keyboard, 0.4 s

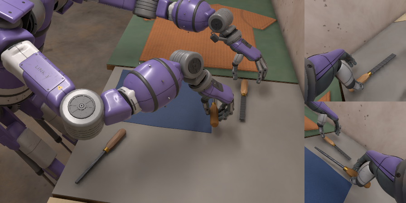R 194 612 721, 0 99 12, 100 0 0, 18, tips 16 28 124, 21 62 126, 4 61 125, -13 58 122. L 339 619 914, 8 98 -17, -89 15 42, 64, tips 15 -7 125, 21 -86 126, 4 -86 125, -12 -87 122. Base. Camera 1508, 0 62 78, 100 -1 0

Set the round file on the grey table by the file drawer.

R> a75 r1 w56 e1 x15 thumb -1 0 0 L> s1
